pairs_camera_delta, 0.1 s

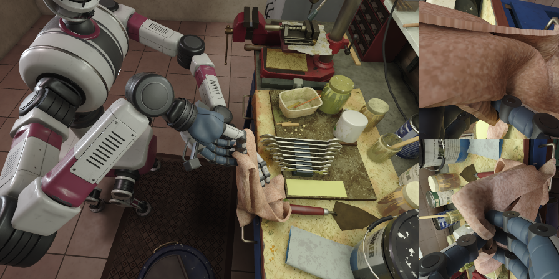R 62 26 535, 71 45 54, -70 35 62, 3, tips 0 -10 144, 23 5 145, 0 10 147, -23 6 145. L 143 128 700, 49 82 -30, -14 41 90, 6, tips 0 9 142, 23 -10 145, 0 -15 147, -23 -9 145. Camera 1538, 0 -56 -83

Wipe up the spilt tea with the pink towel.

R: position x=-19 y=+12 z=+20 rotation rx=+0.1 ry=-0.3 rz=+0.1 grip=-3 thumb thumb_x=+0 thumb_y=+9 thumb_z=-4 index index_x=+0 index_y=-3 index_z=-1 middle middle_x=+0 middle_y=-10 middle_z=-4 ring ring_x=+0 ring_y=-2 ring_z=-2 | L: position x=-12 y=+9 z=+15 rotation rx=+0.4 ry=+1.8 rz=-0.7 grip=-6 thumb thumb_x=+0 thumb_y=-4 thumb_z=-2 index index_x=+0 index_y=+2 index_z=-1 middle middle_x=+0 middle_y=+7 middle_z=-2 ring ring_x=+0 ring_y=+1 ring_z=+0
